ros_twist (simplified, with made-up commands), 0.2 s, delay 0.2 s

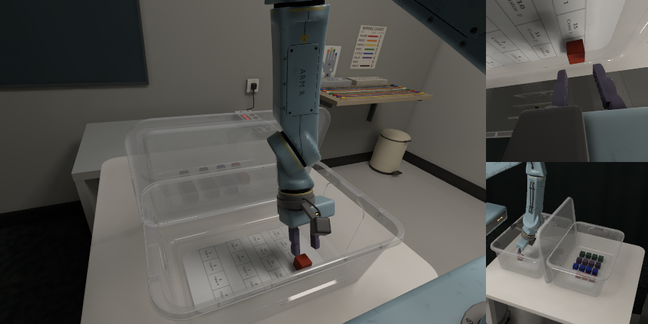R 365 46 65, -35 -1 -94, 3 -100 0, 36. Base. Camera 100 298 441, 79 -37 -49, -39 -92 6

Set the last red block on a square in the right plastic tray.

twist: {linear: {x: 0.000, y: 0.000, z: -0.048}, angular: {x: 0.00, y: 0.00, z: 0.00}}
gripper: {position: 0.036}
cmd_vel: {linear: {x: 0.000, y: 0.000}, angular: {z: 0.00}}
